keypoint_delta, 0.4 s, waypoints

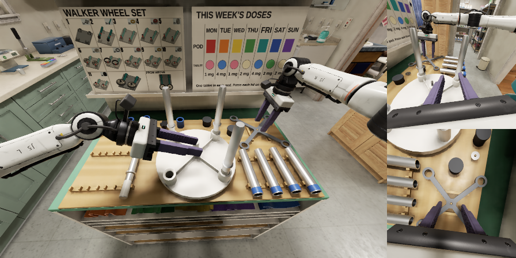R 317 429 480, -12 99 0, -4 0 100, 60. L 5 315 255, 91 40 9, 21 -24 -95, 44. Base. Head -3 44. Camera 493, 0 69 72, 100 0 0

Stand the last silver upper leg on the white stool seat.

R500500500 L454498512476554534435568512 B500500500 E500499
